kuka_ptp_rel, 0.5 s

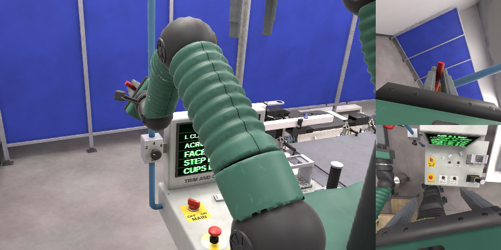R joints -2 22 -1 45 0 113 1, 486 -190 620, 0 0 -100, 0 -100 0, 110. L joints -10 48 8 91 -2 -48 49, 782 -13 425, 96 -29 -1, -16 -56 81, 14. Torso joints 817. Camera -123 488 735, 72 -57 -39, -61 -79 4

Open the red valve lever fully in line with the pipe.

R: PTP_REL {A1 0.03, A2 -0.11, A3 0.00, A4 0.18, A5 0.01, A6 -0.08, A7 -0.03}
L: PTP_REL {A1 -7.24, A2 -2.77, A3 -6.71, A4 0.29, A5 3.68, A6 2.06, A7 -17.60}
L: GRIP(1.1)
